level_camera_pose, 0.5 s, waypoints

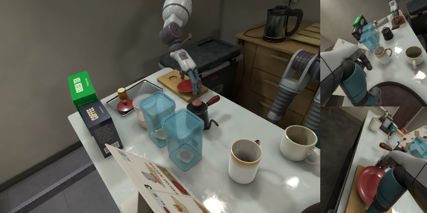R 67 577 827, 3 100 -6, 36 -7 -93, 119, tips 21 -22 147, 30 138 149, 6 138 150. L 356 352 185, 0 100 -1, 83 -1 -56, 35, tips 23 -20 140, 23 -96 141, 8 -54 93. Base. Camera 618, -9 65 76, 99 14 0
R517644457503600494536493407119t500500500i500500500m500500500 L589588296500600499583499444035t500500500i500500500m500500500 B500500500

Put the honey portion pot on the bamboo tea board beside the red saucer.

Rt500501500
